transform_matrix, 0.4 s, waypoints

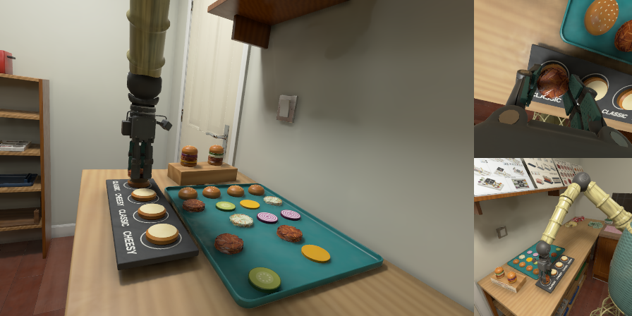R 570 165 74, 0 0 -100, -6 -100 0, 51. Base. Camera 415 -539 285, 54 81 -21, 84 -53 14
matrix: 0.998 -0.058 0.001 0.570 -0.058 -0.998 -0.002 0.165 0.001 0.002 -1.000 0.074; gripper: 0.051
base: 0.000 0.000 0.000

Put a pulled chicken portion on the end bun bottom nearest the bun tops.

matrix: 0.998 -0.057 0.002 0.570 -0.057 -0.998 -0.002 0.164 0.002 0.002 -1.000 0.062; gripper: 0.074
